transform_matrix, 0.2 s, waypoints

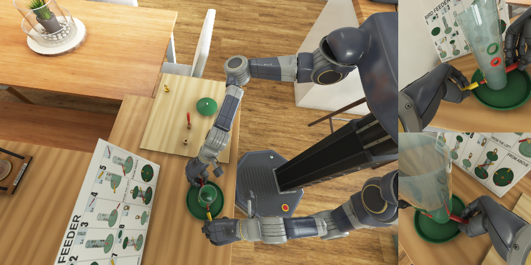R 517 65 34, -25 33 -91, 97 15 -21, 9, tips 15 33 124, 21 58 125, 4 56 125, -12 51 122, -28 53 109. L 493 213 42, 23 -17 -96, -97 -13 -20, 7, tips 15 -35 125, 21 -57 126, 4 -58 125, -12 -53 121, -28 -55 109. Base. Camera 560 207 829, -7 -42 -91, -99 10 3
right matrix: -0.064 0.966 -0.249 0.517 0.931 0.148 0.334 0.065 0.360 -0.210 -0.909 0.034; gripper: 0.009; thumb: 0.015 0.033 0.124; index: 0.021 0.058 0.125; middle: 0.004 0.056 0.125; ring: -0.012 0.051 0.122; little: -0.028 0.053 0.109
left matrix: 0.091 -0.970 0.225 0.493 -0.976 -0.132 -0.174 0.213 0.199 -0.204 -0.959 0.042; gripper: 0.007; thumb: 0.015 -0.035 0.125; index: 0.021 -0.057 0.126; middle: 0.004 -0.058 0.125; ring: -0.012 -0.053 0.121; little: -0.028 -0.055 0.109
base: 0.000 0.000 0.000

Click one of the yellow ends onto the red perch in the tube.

right gripper: 0.014; thumb: 0.015 0.030 0.124; index: 0.021 0.061 0.125; middle: 0.004 0.059 0.125; ring: -0.012 0.054 0.122; little: -0.028 0.056 0.109
left gripper: 0.000; thumb: 0.016 -0.043 0.122; index: 0.021 -0.053 0.124; middle: 0.005 -0.056 0.124
